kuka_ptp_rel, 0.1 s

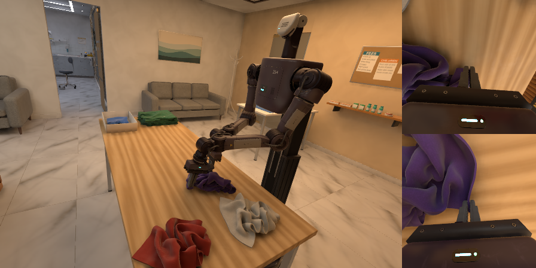R joints 1 -4 -36 84 25 -80 7, 412 4 833, 9 5 -100, 9 -100 -4, 5. L joints 15 -5 -15 70 24 -71 91, 570 141 848, 26 5 -97, 95 17 26, 3. Torso joints 879. Base. Camera 829 886 1423, -33 -87 -36, -94 32 11

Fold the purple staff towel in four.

R: PTP_REL {A1 0.48, A2 1.71, A3 -1.10, A4 2.82, A5 -1.04, A6 -1.90, A7 -1.56}
R: GRIP(0.0)
L: PTP_REL {A1 0.39, A2 0.74, A3 -1.16, A4 1.86, A5 0.71, A6 -2.37, A7 -0.67}
L: GRIP(0.3)
